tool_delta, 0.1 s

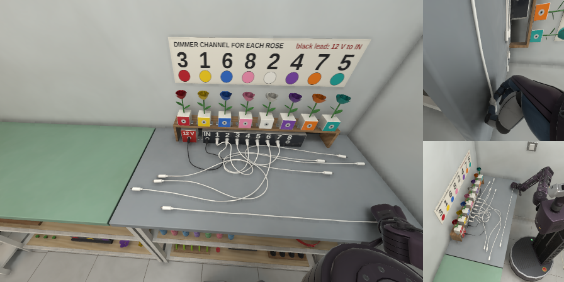R 549 538 198, 72 69 -5, 11 -4 99, 2, tips 14 28 90, 16 49 91, 5 37 59, -8 34 53, -18 33 48. Base. Camera 542, 0 68 73, 100 0 0

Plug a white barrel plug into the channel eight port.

R487510477495500494498t501507496i501492496m500500497r500500498l501500498 B500500500
